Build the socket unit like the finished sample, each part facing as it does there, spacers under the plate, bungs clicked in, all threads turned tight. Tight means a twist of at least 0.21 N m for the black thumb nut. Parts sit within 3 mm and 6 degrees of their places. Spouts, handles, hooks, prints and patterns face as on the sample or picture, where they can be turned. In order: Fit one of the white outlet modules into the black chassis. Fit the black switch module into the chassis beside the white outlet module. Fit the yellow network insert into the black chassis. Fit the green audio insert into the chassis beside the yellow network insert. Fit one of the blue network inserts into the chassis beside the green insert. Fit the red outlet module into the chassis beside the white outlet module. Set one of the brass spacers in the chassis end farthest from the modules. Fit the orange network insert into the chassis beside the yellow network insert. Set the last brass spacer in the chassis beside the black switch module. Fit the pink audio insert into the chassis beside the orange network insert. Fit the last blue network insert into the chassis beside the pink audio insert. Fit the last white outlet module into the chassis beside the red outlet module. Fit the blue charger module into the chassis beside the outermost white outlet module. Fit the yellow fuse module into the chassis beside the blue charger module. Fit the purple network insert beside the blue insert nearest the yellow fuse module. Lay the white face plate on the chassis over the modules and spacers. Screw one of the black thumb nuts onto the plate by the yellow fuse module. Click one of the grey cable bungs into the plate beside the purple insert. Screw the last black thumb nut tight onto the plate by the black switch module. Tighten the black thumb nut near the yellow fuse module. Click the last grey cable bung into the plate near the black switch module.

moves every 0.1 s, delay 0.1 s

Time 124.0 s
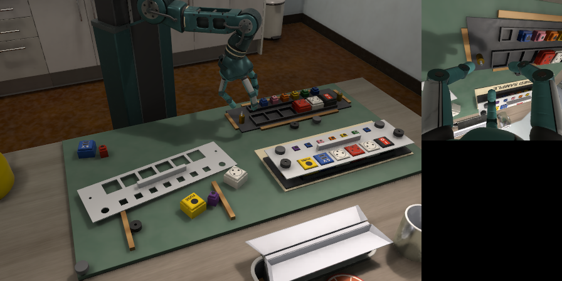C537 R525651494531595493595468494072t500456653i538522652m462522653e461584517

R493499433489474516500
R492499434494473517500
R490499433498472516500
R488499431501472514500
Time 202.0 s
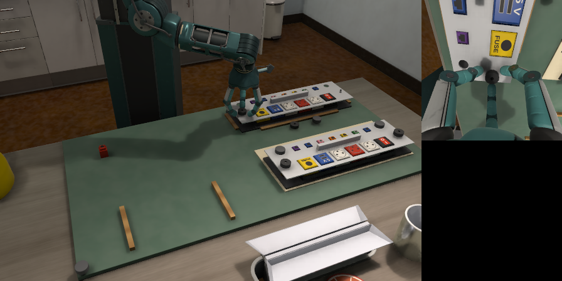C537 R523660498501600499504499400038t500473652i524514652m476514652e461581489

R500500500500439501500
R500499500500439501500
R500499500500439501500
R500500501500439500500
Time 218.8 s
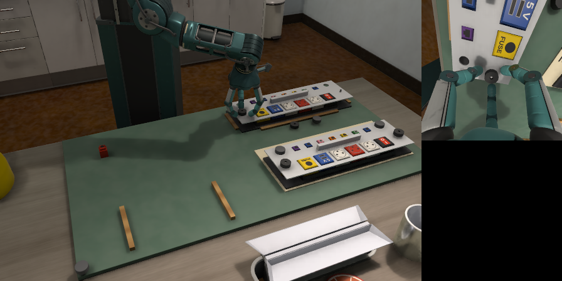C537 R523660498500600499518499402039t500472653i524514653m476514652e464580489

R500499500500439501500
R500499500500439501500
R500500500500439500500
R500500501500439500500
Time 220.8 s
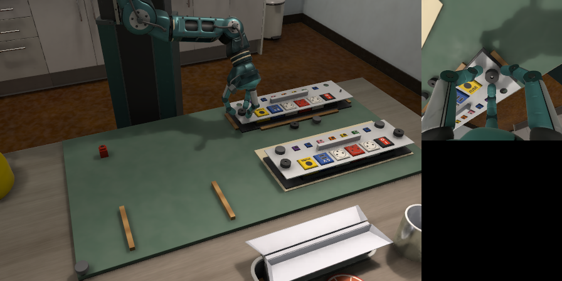C537 R523660498500600500442500581039t500472653i524514653m476514652e451584497

Rt500503500i498499500m500500501
Rt500508500i493496500m505497501
Rt500511500i490494500m510494500
Rt500507497i491495496m509495496
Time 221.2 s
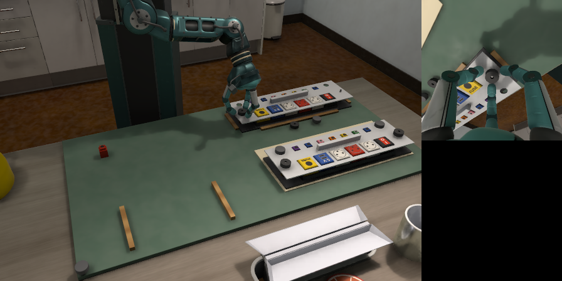C537 R523660498500600500442500582031t500477653i521512653m478513653e451584497

Rt500517491i479488487m522488487
Rt500521488i474485482m524486483
Rt500521489i474485483m525486484
Rt500521489
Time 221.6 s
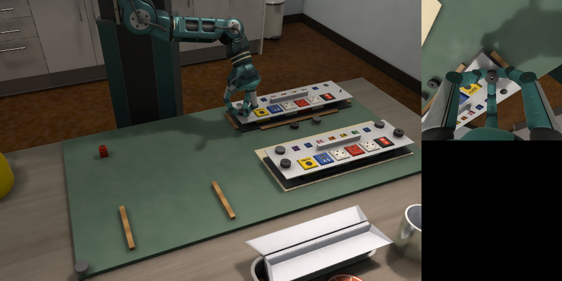C537 R523660498500600500442500582021t500482651i516509651m484509651e451584497

R500499501500502500500
R500499501500519500500
R500499501500542500500t500523487i471483480m528484481
R501499501500557500500t500526485i468481476m531482477
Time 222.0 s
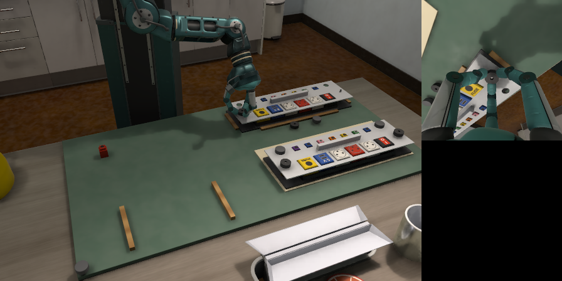C537 R522660498500600500457500590020t500482651i516509651m484509651e452583497

R501499501500561500500t500529482i465480472m534480473
R501498501500561500500
R501498501500562500500
R502498501500562500500
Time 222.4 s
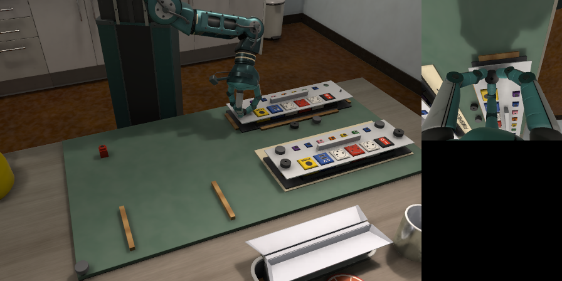C537 R522660498501600500538500593020t500482651i515509651m484509651e467578500

R502498501500562501500
R502498500500561501500
R502498500501562500500
R501498500500562500500
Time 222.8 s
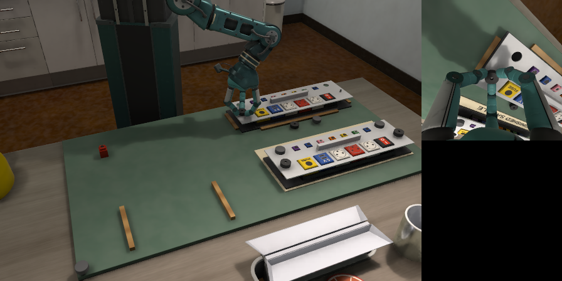C537 R522660498500600499595500533019t500483651i515509651m484509651e480571498

R501498499500562500500
R501498499500562500500
R501498499501562499500
R501498499501562499500
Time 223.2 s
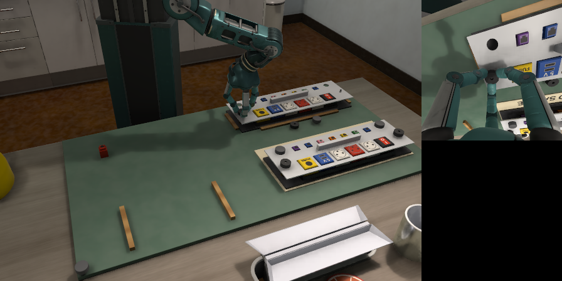C537 R522660498500600499587500450019t500483651i515509651m484509651e480572492

R501498499501562500500
R500498499500562500500
R500498499500562500500
R499499499500563499500
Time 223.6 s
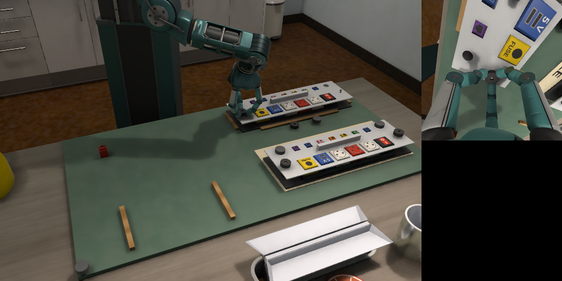C537 R523660498499600499520499402020t500483651i516509651m483510651e467579489

R499499499500563499500
R499498500500563499500
R499499501500562499500
R501499501500548498500i467481473
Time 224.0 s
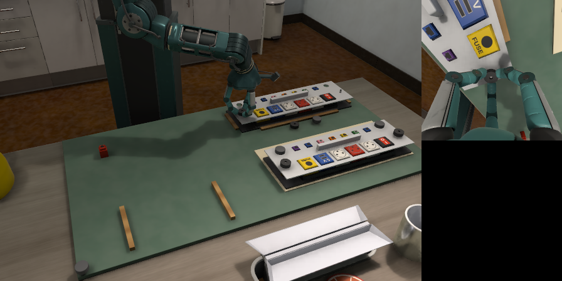C537 R522660498498600500431499427020t500481652i515509651m485509651e448584491

R501500500500495500500m532481474
Ri464479471m531481474
hold
hold
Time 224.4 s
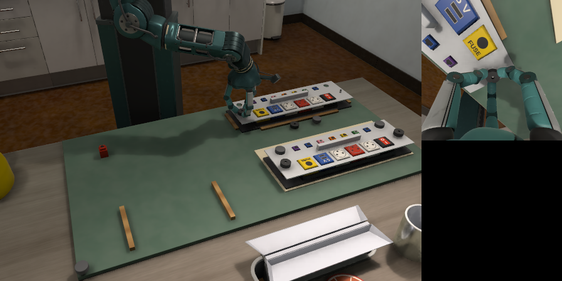C537 R522660498498600500434499425019t500484651i517510652m485509650e449584491

hold
R500500498499507500500
R500500498499514500500
R500500498500517500500
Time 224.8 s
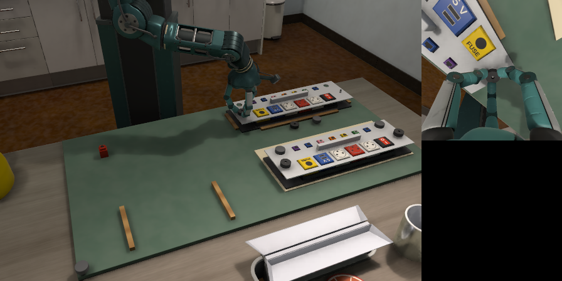C537 R522660498498600499427498432019t500484651i517510652m485508650e447584491

R499500497500516500500
R499500498500511500500
hold
hold
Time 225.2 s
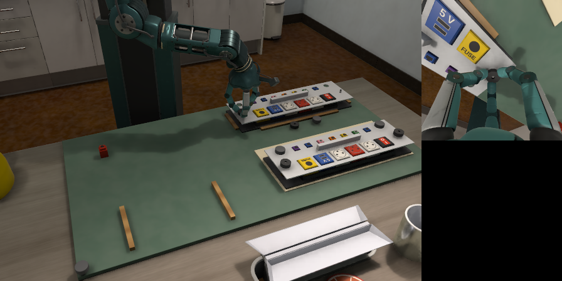C537 R523660499498600500418499443019t500484651i518510652m485508650e445585492

hold
R499501497499501500500t500514493i479488488m518490490
R500500498499500500500t500501500i499500500m501500500
R500494498t500499500i501500500m499500500
R499487496500499500500t500499500i501500500m499501500
